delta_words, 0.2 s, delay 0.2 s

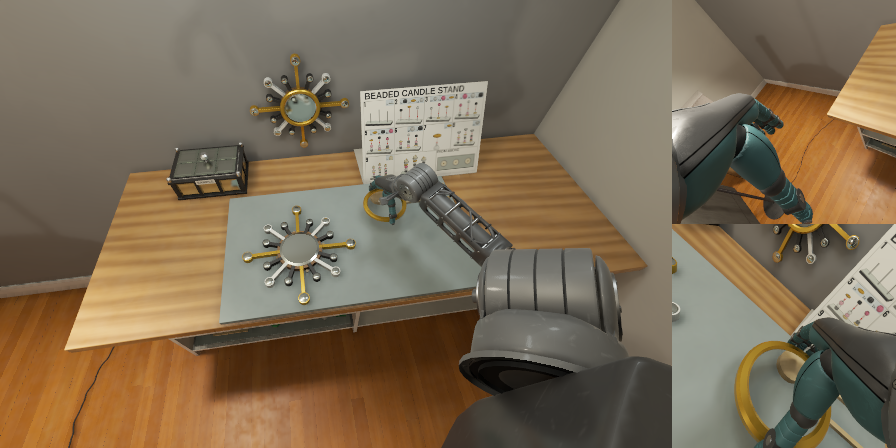R 140 700 586, -1 100 1, -34 -1 94, 96, tips 15 -25 116, 21 115 119, 4 117 119, -13 114 118. L -404 373 -38, 0 100 0, 93 0 -38, 96, tips 15 12 123, 21 -106 124, 4 -106 125, -13 -107 122. Base. Head -68 54. Camera 765, 0 81 59, 100 0 0

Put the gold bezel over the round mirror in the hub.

R left 91 near 50 ccw 3t498502500i499492503m500495501r500497501 L right 0 B500500500
